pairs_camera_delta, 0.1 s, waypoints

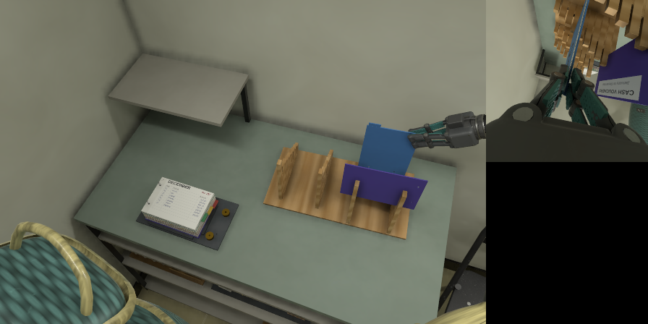R 496 -68 1116, -74 14 66, -33 78 -53, 9. Base. Camera 1213, -11 -58 -80

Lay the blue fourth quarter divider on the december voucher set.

position x=-1 y=+0 z=+0 rotation rx=+0.1 ry=+0.1 rz=-0.1 grip=+2 | base forward=+0 left=+0 turn_left=+0.0
